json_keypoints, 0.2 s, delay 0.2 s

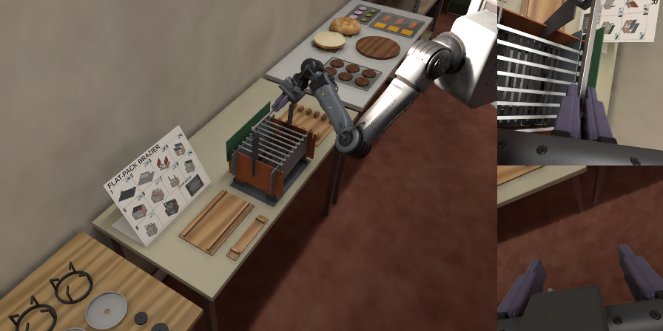R 361 -129 288, 37 13 -92, 34 -94 0, 94. L 427 548 366, 19 60 -78, 75 42 50, 10. Base. Camera -776 1264 1389, 65 -32 -69, -44 -90 0
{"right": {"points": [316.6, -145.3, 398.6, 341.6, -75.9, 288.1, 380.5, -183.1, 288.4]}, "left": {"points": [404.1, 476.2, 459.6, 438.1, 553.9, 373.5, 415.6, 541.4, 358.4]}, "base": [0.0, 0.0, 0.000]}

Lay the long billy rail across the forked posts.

{"right": {"points": [316.8, -145.3, 398.6, 341.7, -75.9, 288.1, 380.6, -183.1, 288.4]}, "left": {"points": [405.2, 475.6, 446.4, 436.2, 551.1, 357.8, 420.8, 542.6, 347.6]}, "base": [0.1, -0.1, 0.000]}
